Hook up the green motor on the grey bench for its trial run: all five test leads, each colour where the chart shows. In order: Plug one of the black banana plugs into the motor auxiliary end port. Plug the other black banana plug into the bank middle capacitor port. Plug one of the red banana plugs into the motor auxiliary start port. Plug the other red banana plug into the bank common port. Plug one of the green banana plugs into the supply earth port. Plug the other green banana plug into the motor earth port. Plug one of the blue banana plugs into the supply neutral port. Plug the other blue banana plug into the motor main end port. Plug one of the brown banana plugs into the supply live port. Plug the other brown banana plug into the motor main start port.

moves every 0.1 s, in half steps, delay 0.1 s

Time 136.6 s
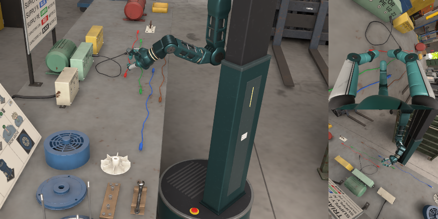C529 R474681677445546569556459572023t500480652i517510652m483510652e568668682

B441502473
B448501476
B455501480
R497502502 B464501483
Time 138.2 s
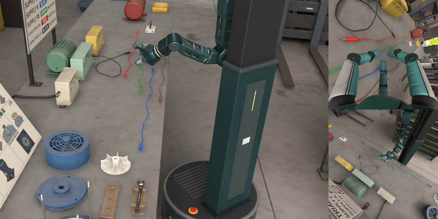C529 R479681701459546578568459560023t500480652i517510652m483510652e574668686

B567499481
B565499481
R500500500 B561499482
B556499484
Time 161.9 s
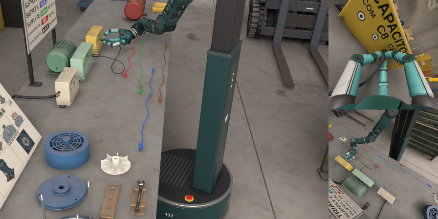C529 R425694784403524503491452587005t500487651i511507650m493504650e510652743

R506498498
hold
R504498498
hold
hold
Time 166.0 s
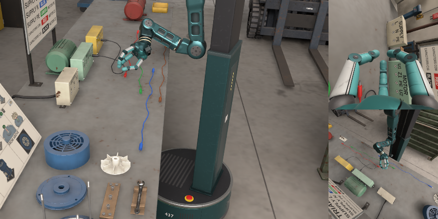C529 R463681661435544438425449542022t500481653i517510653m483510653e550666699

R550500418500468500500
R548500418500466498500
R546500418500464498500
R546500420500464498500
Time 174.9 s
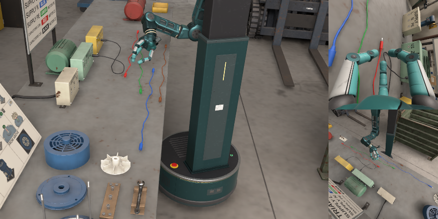C529 R474689707452553430413458527028t500478652i520511653m481511653e550666761

R481512482500484500500
R481514482500480500500
R479514481500478500500
R476516481502476501500
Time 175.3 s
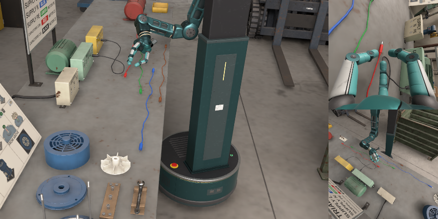C529 R469692702463553423410458514028t500478652i520511653m481511653e538663759

R476516481502474501500
R478514483501472498500
R482514484501472498500
R486514486500474500500
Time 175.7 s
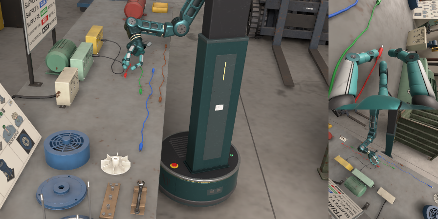C529 R465696698480553418409458495028t500478652i520511653m481511653e524656756

R487512487502478501500
R490510490502482501500
R493510492503484500500
R496514492501488498500
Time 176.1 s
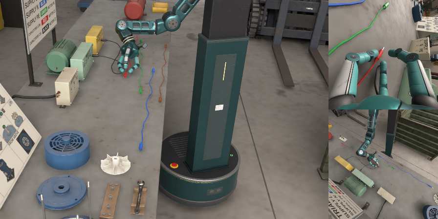C529 R463699695493553415412457480028t500478652i520511653m481511653e514650753

R496514492
R498512496
R500508500502500501500t500502500i497498500m503498500
R501508498t500504500i495497500m504498500
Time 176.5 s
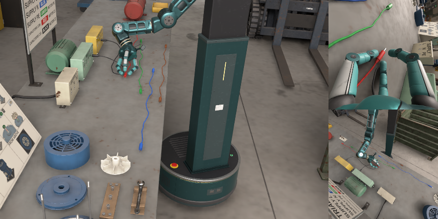C529 R462701694497553415412458477027t500478652i520511653m482510652e511647752

R501510498
Rt500503501i495497500m504498501
R500508500t500503501i496498500m503499501
Rt500501501i499499500m500500501
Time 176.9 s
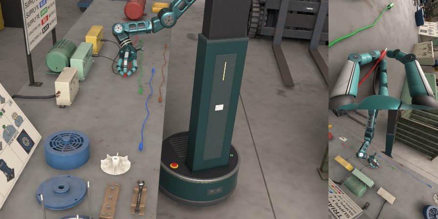C529 R462702694497553415413457476016t500484652i515509653m487508652e511647752

Rt500504499i493496497m506497497
Rt500509496i487493493m512493493
Rt500512494i484491491m516491491
hold
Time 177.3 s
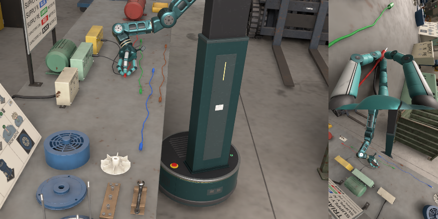C529 R462702694497553415413457476008t500486652i508504650m488507652e511647752

Ri494497497
hold
hold
R501496498
R500486500499502502500
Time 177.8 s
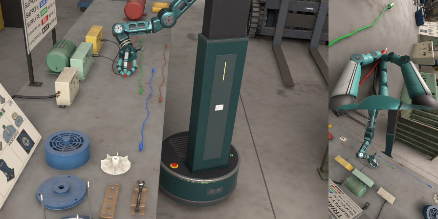C529 R462702694497554416413457476003t500486652i502501648m489506652e511647752

R496480499498502509500
R494478501497504513500t500508496i499499499m511494494
R492474501496506518500t500508497
R489474501497508520500
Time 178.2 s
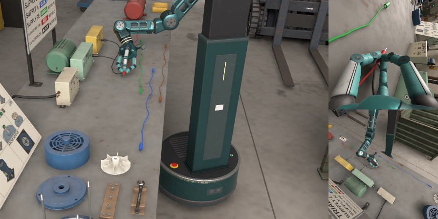C529 R461697694489551415416449480003t500486652i502501648m489507652e516651753

R484474500495508522500
R484478500497508520500
R486486499499514512500
R485492496499520502500
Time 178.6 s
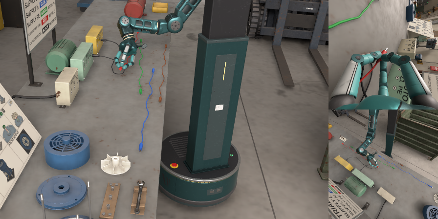C529 R457692694478548415423438485003t500486652i502501648m489507652e520654754

R485494493499526494500
R485496493501530493500
R485496493502534491500
R484494495503534492500
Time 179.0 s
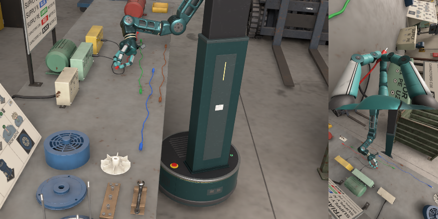C529 R453691692460550423419442505003t500486652i502501648m489507652e525657754

R485496493505534491500
R483496492503534490500
R482494494503534490500
R482496494502534491500
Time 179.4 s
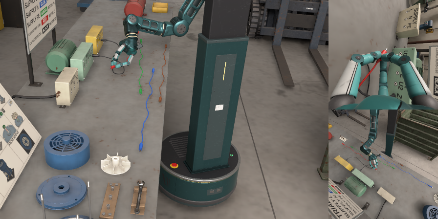C529 R449690691447555435418447522003t500486652i502501648m489507652e527658752

R482498494501536493500
R482496494501536493500
R482496494497534495500
R482498494494534498500
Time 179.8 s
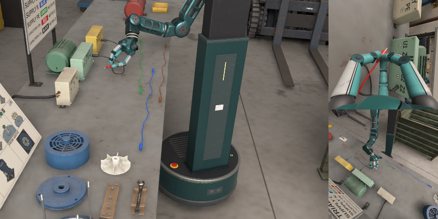C529 R444689690434559453425452546003t500486652i502501648m489507652e529658749

R481500495496534499500
R481498495494534501500
R482500494492534504500
R481500495493536505500
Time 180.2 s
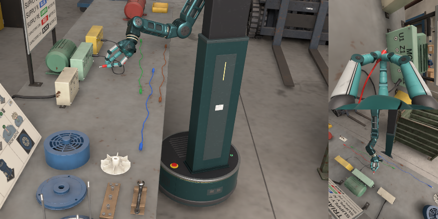C529 R440689690425557467437454563003t500486652i502501648m489507652e531659748

R481502495495534503500t500509495
R482502496495534503500
R482502496495534503500t500508496
R482500496495530503500t500509495i497499498m512493493
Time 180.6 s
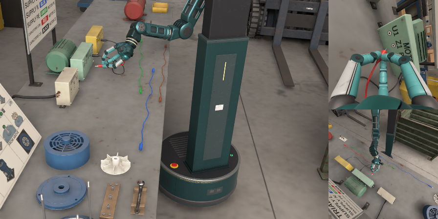C529 R436690689417554486458456579003t500486652i502501648m489507652e533659745

R485502496497526500500t500508496i499499499m511494494
R484502498498522499500
R481504498498514499500
R479506501500506500500
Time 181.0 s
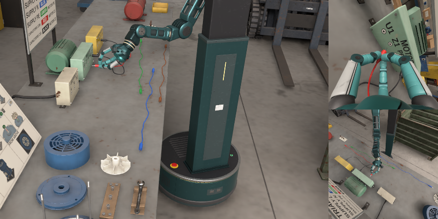C529 R431690689416554501474458587003t500486652i502501648m489507652e530656740

R485504503500502500500
hold
hold
hold
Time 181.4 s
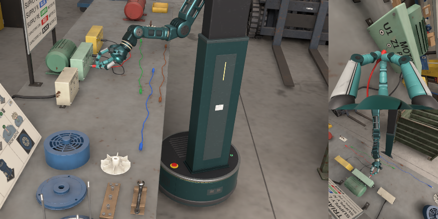C529 R429691689416554502475458587003t500486652i502501648m489507652e529655740

R496500499500500503500
R490502500
R489502501500502503500
R490500503500502503500
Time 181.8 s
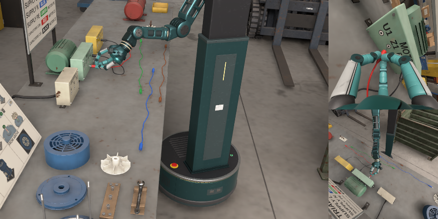C529 R428691689415552503477457587003t500486652i502501648m489507652e528655739

R492498501
R493498499
R493498499
R493500499
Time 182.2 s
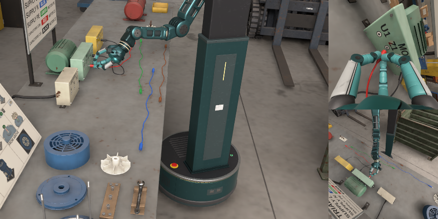C529 R426691690415552503477457587003t500486652i502501648m489507652e527654739

hold
hold
hold
R497500500
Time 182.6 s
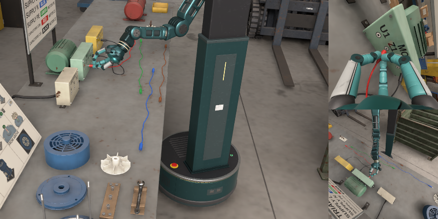C529 R425691690415552503477457587003t500486652i502501648m489507652e526654739

R494500501
R494498501t500509496m512494494
R494498501i497499499m513493493
R492500501t500511495i496498498m515492492
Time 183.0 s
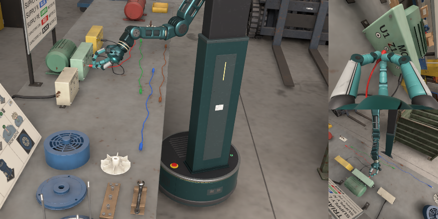C529 R425691690415552503477457587003t500486652i502501647m489507652e526653739

R490500500t500512494i494497497m516491491
R489500501t500513493i494497496m517491490
R489500501
R489500501
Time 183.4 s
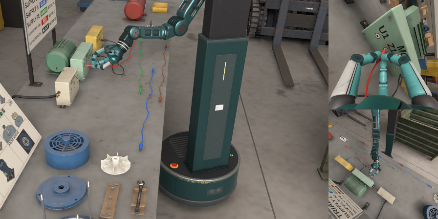C529 R424691690415552503477457587002t500487652i502501647m489506652e525653738

R492500501t500509496i496498498m513493493
Rt500503499i499499500m504498498
Rt500499500i501500500m499500500
Rt500499500i502501500
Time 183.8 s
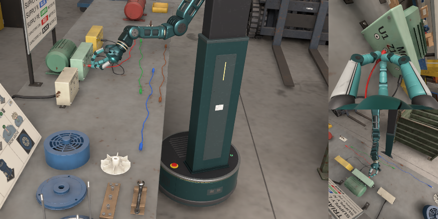C529 R423691690415552503477457587003t500485652i502501647m488507652e524653738

Rt500498499m499501499
Rt500498500i503502501m498501500
Rt500497500i503502501m497502500
Rt500497500
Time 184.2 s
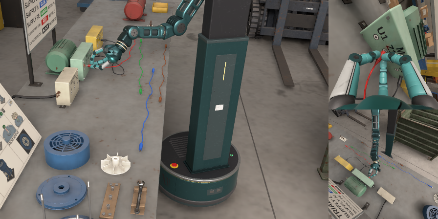C529 R422691690415552503477457587008t500483652i504502648m487508652e524652738

hold
Ri504503501
R500500500500500503500t500501500i507504502
R506504499500500510500t500501501i508505503m499500500
R508508499501500518500t500500501i507504503
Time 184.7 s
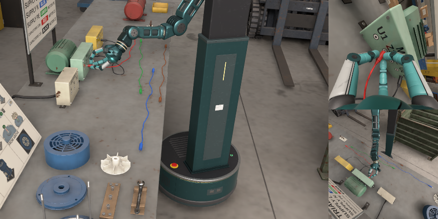C529 R422691690414550503478457587015t500481652i510506650m484509652e525653738

R507510501501500524500
R506510499502500527500
R503512500501500528500
R503510500500500526500
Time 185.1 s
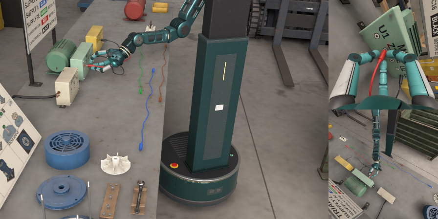C529 R423693690406534504486453587020t500481653i515509652m484509652e530656740

R503506500500498516500
hold
hold
hold
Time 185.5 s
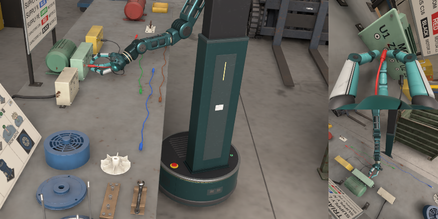C529 R424694690403525503490451587020t500481653i515509652m484509652e531657740

Rt500505500i497498500m504498500
hold
Rt500505500i497498500m504498500
Rt500505500i496498500m504498500
Rt500501500m504498500
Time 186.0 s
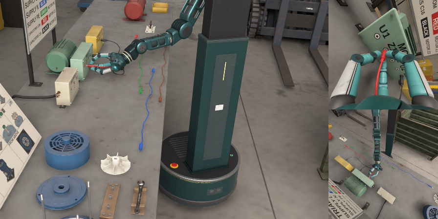C529 R424694690403525503490451587013t500486653i513508652m487507652e531657740

Ri501500500m504497500
Rt500510495i490494494m511494494
Rt500520489i479488485m521488485
Rt500520489i477487484m522487483
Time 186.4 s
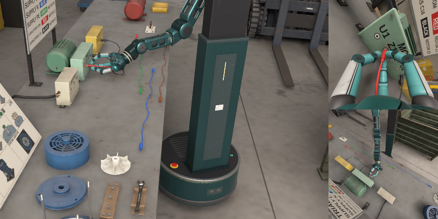C529 R424694690403525503490451587007t500488652i512507652m490506652e531657740

Rt500518490i479488486m520488485
hold
hold
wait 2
R497500500
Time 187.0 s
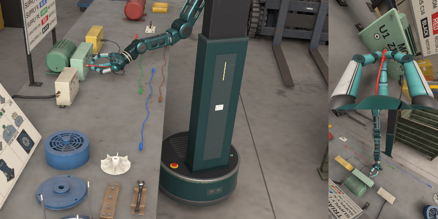C529 R424694690403525503490451587007t500489652i511507651m491505652e531657740

R492498501
R489498501t500519489i478487485m521488484
R483498502t500521488i475486483m524486482
R478498503t500523486i473484480m526485479
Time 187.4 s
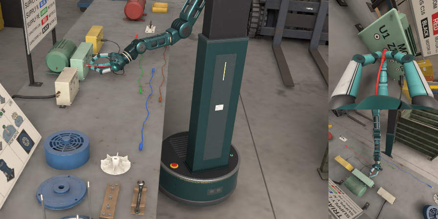C529 R423694690403525503490451587007t500489652i511506651m491505651e530656740

R473498502t500524485i472484479m527484478
R470498502
R470500502500502500500
R472498503
